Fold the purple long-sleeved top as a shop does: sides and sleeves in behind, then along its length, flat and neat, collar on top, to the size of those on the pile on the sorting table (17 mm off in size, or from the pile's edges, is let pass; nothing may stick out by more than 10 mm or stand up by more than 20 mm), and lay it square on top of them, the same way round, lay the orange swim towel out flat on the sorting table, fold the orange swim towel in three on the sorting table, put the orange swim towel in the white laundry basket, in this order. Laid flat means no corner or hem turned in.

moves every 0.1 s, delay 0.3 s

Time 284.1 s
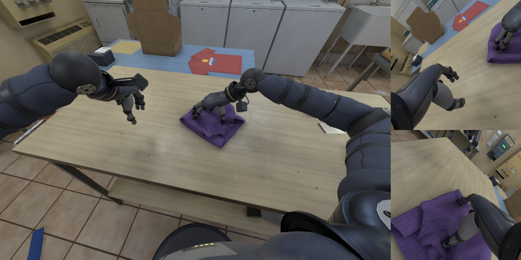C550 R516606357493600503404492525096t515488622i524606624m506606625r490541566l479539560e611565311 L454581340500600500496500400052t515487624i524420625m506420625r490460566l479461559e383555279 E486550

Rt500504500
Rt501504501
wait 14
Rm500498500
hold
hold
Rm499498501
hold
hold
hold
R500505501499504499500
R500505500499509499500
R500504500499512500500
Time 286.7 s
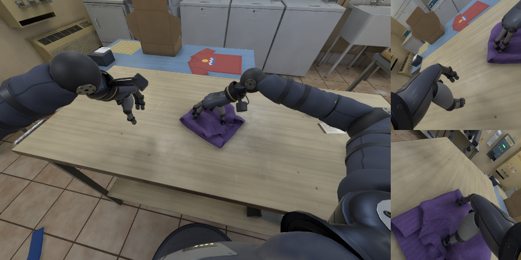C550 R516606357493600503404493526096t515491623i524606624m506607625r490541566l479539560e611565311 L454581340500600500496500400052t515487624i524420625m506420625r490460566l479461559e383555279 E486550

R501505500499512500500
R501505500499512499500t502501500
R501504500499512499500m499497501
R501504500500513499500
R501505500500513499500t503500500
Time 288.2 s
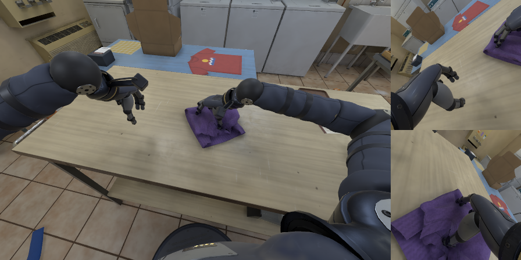C550 R516606357495600506429492570096t515491623i524606624m506606625r490541566l479539560e611566310 L454581340500600500496500400052t515487624i524420625m506420625r490460566l479461559e383555279 E486550

Rt502501500m499498501
hold
hold
R500505500
hold
Rm500497501
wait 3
R500504500
Rt501501501m500498501
hold
Rt501501500
Rt501501500m499498500
hold
Rm499499500
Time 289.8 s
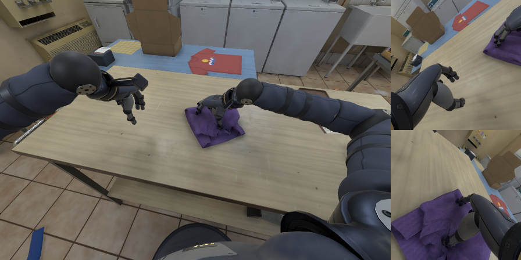C550 R516606357495600506429492570096t516491623i524606624m506606626r490541566l479539560e611566310 L454581340500600500496500400052t515487624i524420625m506420625r490460566l479461559e383555279 E486550

R501504500
Rt501501500
hold
Rm500499501
hold
hold
Rt500501500
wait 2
Rm500498500
R501505500499503499500
R502505499499508499500
R503505499499512500500
R504505499499514500500m498498501
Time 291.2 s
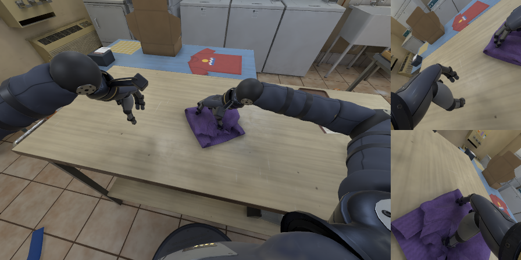C550 R516606357495600506429492570096t516491622i524606624m506606625r490541566l479539560e611566310 L454581340500600500496500400052t515487624i524420625m506420625r490460566l479461559e383555279 E486550

R505505499499514499500m498497501
R505505498499514499500t503500501
R505505498499514499500
R504505498499514499500
R504505498499514500500t504499500
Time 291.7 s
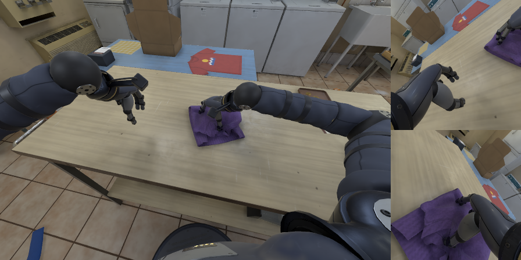C550 R517606356496600507446492584096t514492622i524606624m507608625r490541566l479539560e611567310 L454581340500600500496500400052t515487624i524420625m506420625r490460566l479461559e383555279 E486550

R504505498499514500500m499496501
R504505498499514499500
R504505498499514499500t504500500m498496501
R504505498499514500500t504500500
R505504498499514500500
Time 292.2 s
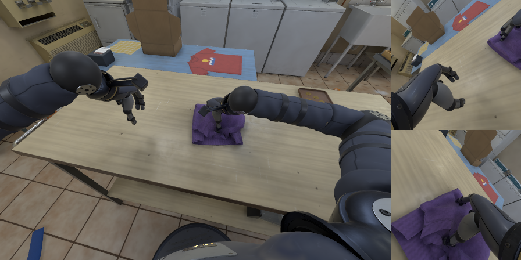C550 R519606356497600507468492594096t515492623i524606624m507607625r490541566l479539560e608569312 L454581340500600500496500400052t515487624i524420625m506420625r490460566l479461559e383555279 E486550

R505504499499515499500
R504505499499514499500
R504505498499514499500
R503504498499514499500t502500500m499497501
R503504498499514500500t501500500
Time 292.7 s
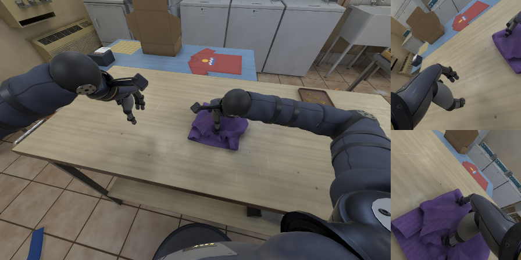C550 R521606355499600508492492599096t517492623i524606624m506606625r490541566l479539560e604571315 L454581340500600500496500400052t515487624i524420625m506420625r490460566l479461559e383555279 E486550

R504504499499514500500
R504505499498514499500
R504505498498514499500
R504504498499514500500t501500500
R505504498499515500500m499498501
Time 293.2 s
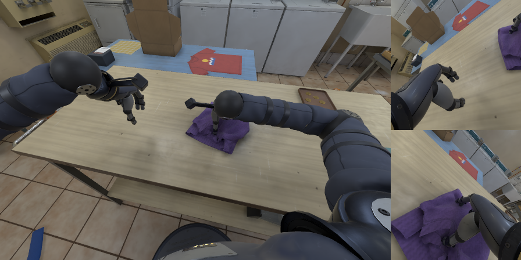C550 R523606355501600508516492598096t517492623i524606624m506606625r490541566l479539560e599573318 L454581340500600500496500400052t515487624i524420625m506420625r490460566l479461559e384555279 E486550

R505505498498515499500
R504505498498514499500
R504504499499514500500t501500500
R504504499499514500500t501500500
R505504499498514500500
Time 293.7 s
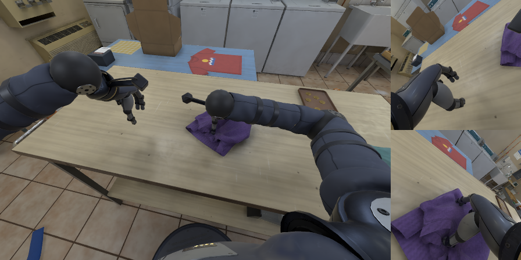C550 R525606354502600507538492592096t516492623i524606624m507606625r490541566l479539560e593576321 L454581340500600500496500400052t515487624i524420625m506420625r490460566l479461559e383555279 E486550

R505504499498514500500
R505504498498514500500
R505503498498514500500
R505503498498514500500
R504503499499515500500
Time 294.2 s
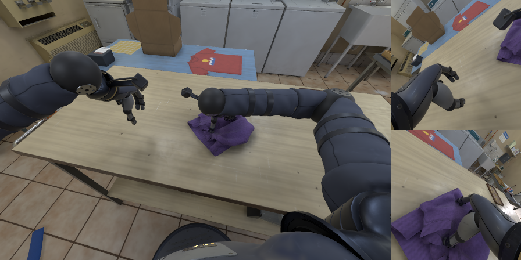C550 R527606353504600507561492579096t516492622i524606624m507606625r490541566l479539560e590562326 L454581340500600500496500400052t515487624i524420625m506420625r490460566l479461559e384555279 E486550

R504503499499515500500
R504503499498514500500m498497500
R505503498498514500500m498498500
R505503498499514500500
R504503498499514500500
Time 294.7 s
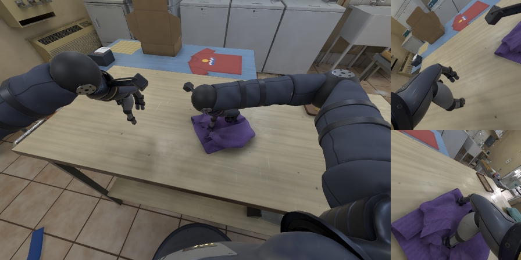C550 R529606353506600505579492561096t516492622i524606624m507606626r490541566l479539560e585551328 L454581340500600500496500400052t515487624i524420625m506420625r490460566l479461559e384555279 E486550

R504503499499514501500
R504503499499514501500
R504503499499514500500
R504503498499514500500m498499501
R504503498499514501500
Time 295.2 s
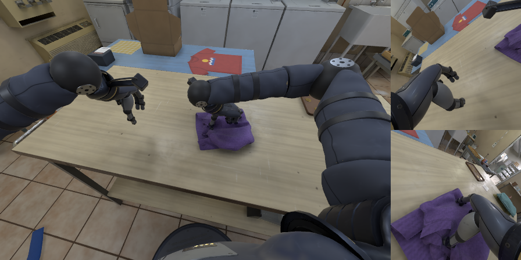C550 R531606352506600504591493540096t516492622i524606624m506606625r490541566l479539560e582545330 L454581340500600500496500400052t515487624i524420625m506420625r490460566l479461559e384555279 E486550

R504503499499511501500
hold
R501503499499502500500
R501503499m499499501
hold
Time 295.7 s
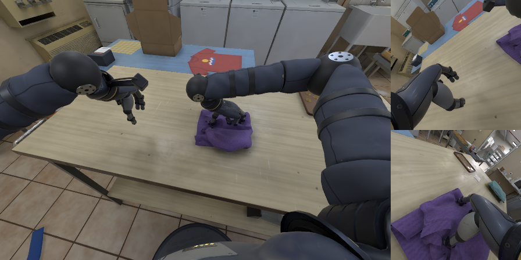C550 R532606352507600502598493520096t516492622i524606624m506606625r490541566l479539560e579542330 L454581340500600500496500400052t515487624i524420625m506420625r490460566l479461559e384555279 E486550

Rm499499501
hold
Re501496499
Rm499500500
hold
hold
